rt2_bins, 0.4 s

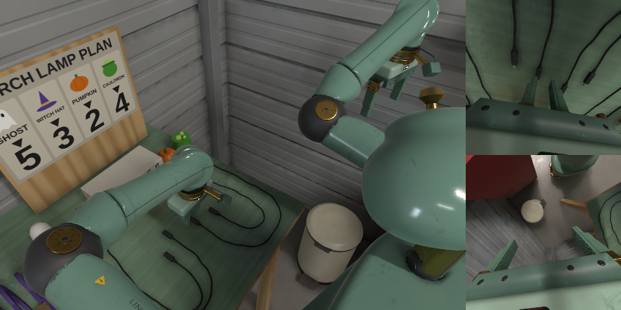R 404 -401 1113, 0 0 -100, 0 100 0, 110. L 541 99 897, 16 6 -99, -33 94 0, 24. Base. Camera 102 265 1551, 59 -41 -69, -58 -81 -2

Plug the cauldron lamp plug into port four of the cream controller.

0 128 128 128 128 128 128 0 132 120 105 128 128 124 200 128 128 128
